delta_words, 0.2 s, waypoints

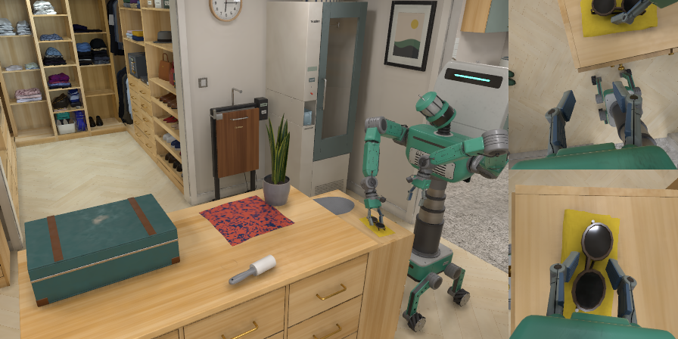R 656 1108 1825, 14 85 -52, -97 0 -26, 46. L 843 978 1827, -18 98 -10, -50 0 87, 62. Base. Camera 1465, 0 40 92, 100 0 0

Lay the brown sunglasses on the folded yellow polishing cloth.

R down 2 away 1 tipaway 0 open 17 L right 0 B500500500
